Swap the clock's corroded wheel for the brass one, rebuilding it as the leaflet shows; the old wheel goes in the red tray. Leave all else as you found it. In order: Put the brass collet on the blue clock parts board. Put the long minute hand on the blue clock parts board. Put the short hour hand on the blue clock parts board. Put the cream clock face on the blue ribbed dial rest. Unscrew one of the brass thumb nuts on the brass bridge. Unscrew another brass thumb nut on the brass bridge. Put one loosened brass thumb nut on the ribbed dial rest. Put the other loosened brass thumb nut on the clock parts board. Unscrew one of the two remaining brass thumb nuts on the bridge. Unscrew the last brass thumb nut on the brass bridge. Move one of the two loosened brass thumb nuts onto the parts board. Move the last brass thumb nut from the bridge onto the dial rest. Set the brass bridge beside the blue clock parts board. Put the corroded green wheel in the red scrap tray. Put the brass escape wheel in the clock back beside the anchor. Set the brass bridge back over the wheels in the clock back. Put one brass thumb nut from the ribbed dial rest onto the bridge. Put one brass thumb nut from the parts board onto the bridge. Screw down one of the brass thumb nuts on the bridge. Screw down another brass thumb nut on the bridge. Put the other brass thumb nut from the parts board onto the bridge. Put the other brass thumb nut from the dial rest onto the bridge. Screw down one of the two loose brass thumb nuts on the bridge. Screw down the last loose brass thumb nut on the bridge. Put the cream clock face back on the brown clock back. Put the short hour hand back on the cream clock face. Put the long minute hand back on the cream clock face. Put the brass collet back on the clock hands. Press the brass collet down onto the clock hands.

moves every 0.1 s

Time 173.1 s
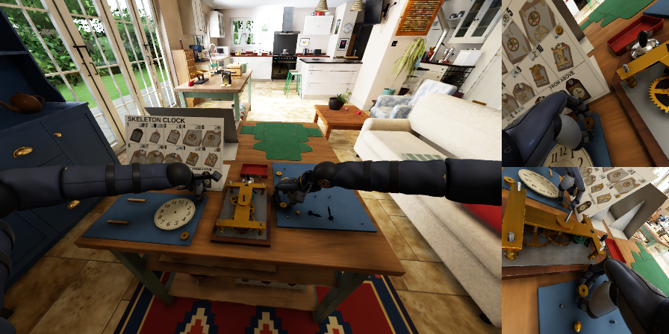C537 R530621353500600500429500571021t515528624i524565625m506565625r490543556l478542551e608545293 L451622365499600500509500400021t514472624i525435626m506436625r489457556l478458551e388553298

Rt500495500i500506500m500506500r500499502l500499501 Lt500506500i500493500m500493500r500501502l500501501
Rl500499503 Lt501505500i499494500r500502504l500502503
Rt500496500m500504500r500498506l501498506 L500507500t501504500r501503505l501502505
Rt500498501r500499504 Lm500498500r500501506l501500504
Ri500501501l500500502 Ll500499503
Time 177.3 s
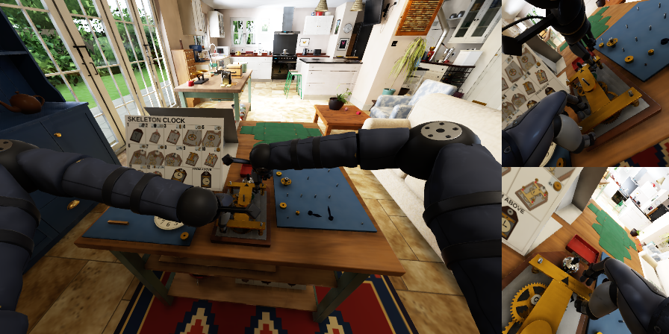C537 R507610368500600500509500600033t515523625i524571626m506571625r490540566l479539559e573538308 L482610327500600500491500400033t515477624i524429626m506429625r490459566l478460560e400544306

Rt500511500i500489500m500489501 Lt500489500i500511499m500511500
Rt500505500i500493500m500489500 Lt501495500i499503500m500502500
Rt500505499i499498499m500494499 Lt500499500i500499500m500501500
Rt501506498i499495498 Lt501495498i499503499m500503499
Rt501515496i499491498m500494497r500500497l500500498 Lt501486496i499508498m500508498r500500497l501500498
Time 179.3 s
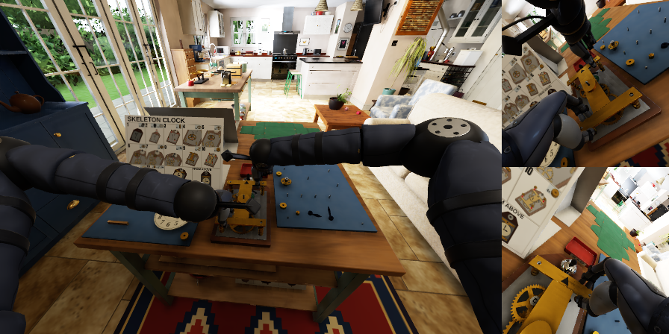C537 R507606368500600500509500600018t515530624i524563626m506564625r490542556l478541551e573536307 L481606327500600500491500400018t515470624i524436625m506436625r490458557l478458551e400542305

R500491499 L500491499
R500489499 L501489499
R500490500 L501491499
R500493499 L500494499
R500499499 L500499500e499494498
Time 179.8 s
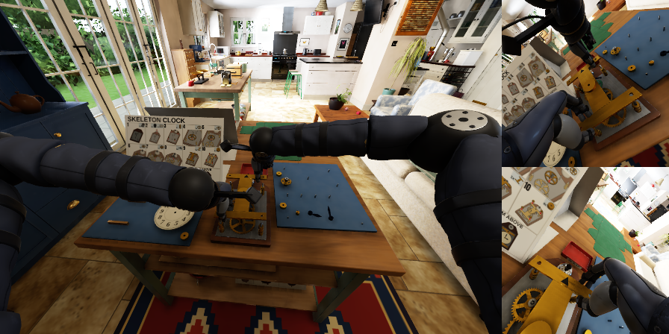C537 R507598368500600500509500600018t515530624i524563626m506564625r490543556l478541551e574533306 L482598327500600500491500400018t515470624i524436625m506436625r489457556l478458551e399539303

L500503500e501496499
Le500497499
hold
hold
hold
hold
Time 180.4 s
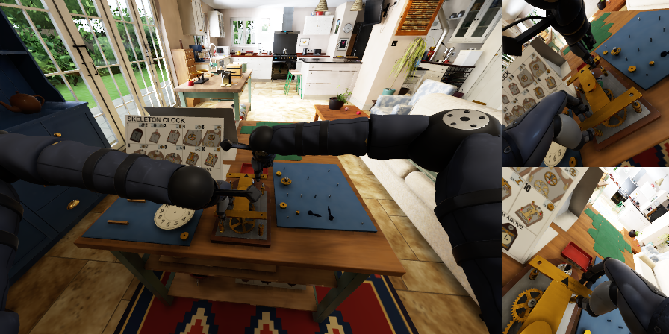C537 R507598368500600500509500600018t515530624i524563626m506564625r490543556l478541551e574532305 L482598327500600500491500400018t515470624i524436625m506436625r489457556l478458551e399537303

R514505508e508499498 L515506508
R529505516e517500496 L530505516
R540505521500499500500e523504495 L540505521
R543506522e523505494 L543505522
R541504523e521505494 L542505522500499500500
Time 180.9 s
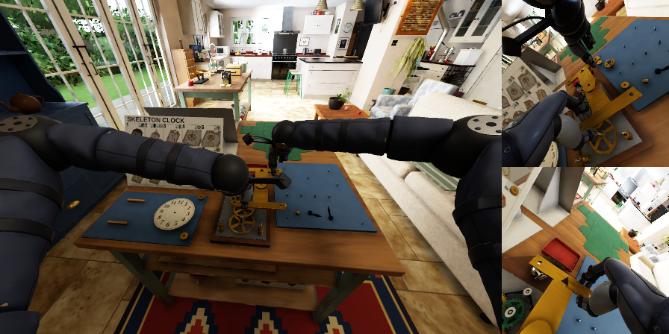C537 R521598376500600499508501600018t515530624i524563626m506564625r490543556l478541551e582534303 L496598335500600500491500400018t515470624i524436625m506436625r489457556l478458551e413536310

R539504523e518506495 L540505522
R540506522e517509496 L541506522
R542507523501499500500e516509496 L542507522
R542507523e513509497 L542507522
R541507523e510510498 L542507522501499499500
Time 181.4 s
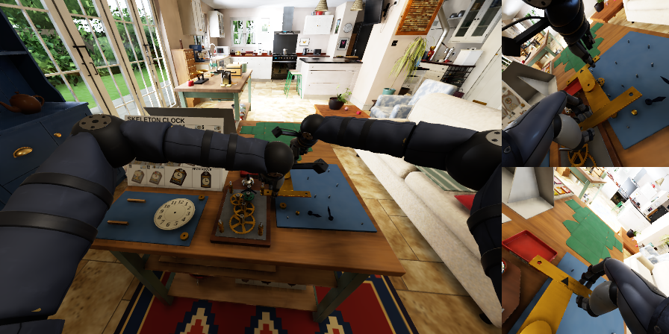C537 R543598389500600500507500600018t515530624i524563626m506563625r490543556l478541551e591538301 L519598347500600499492499400018t515470624i524436625m506436625r489457556l478458551e436538316

R541506523e508511499 L541507522
R540507522e505511500 L541508522
R541508522e502512502 L541509522501500500500e543517500
R540511522e498515504 L541510522e543529500
R537517521501499500500e495517507 L538517521e542538498
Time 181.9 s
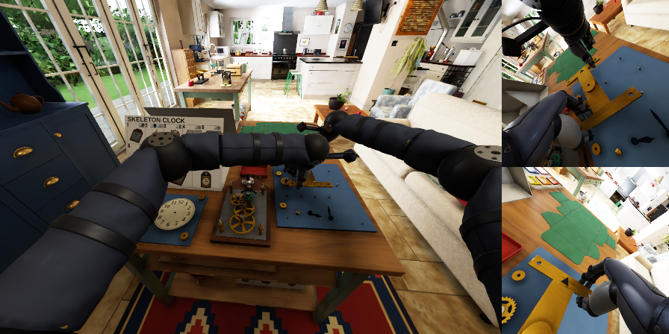C537 R567600402500600500507500600018t514530624i524563626m506564625r490543556l478541551e593545302 L543600360500600499493499400018t515470624i524436625m506436625r489457556l478458551e460546317

R533526519 L534527519501499500500e540537492
R525536514 L525537514
R516541509 L516542508
R508536504 L507538504
R502529501e495511504 L502531501
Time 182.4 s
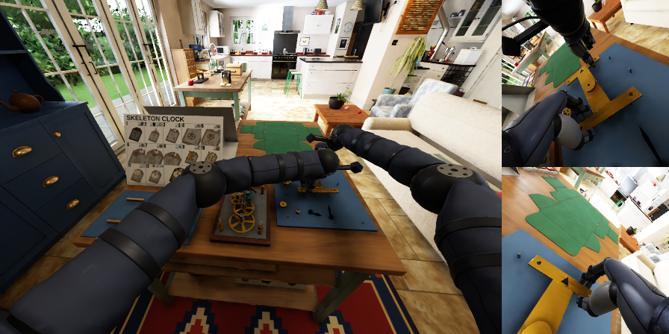C537 R577614408500600500506500600018t514530624i524563626m506563625r490543556l478541551e589557305 L554614366500600500494500400018t515470624i524436625m506436625r489457556l478458551e475560313

R500519500e495505502 L499520500e500514498
R500513499 L499513499e498511499
R500509499 L499510499
R500509499 L499510499
hold
Rt501523492i498486495m500490496
